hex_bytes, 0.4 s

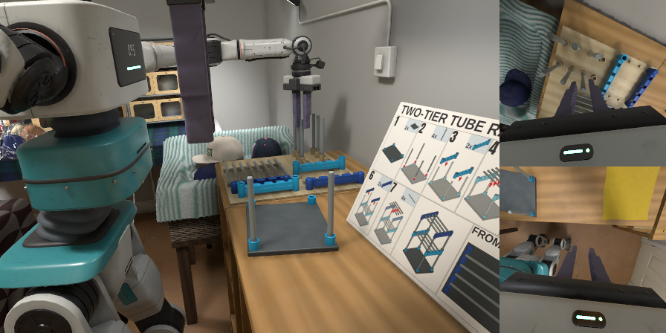R -53 68 339, 0 100 0, 6 0 -100, 30. L 168 254 1189, 0 100 0, 64 0 -77, 30. Base. Camera 406, -2 32 95, 100 6 0

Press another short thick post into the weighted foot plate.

800800800800800800C497FD8088D6800800800C4B800800800
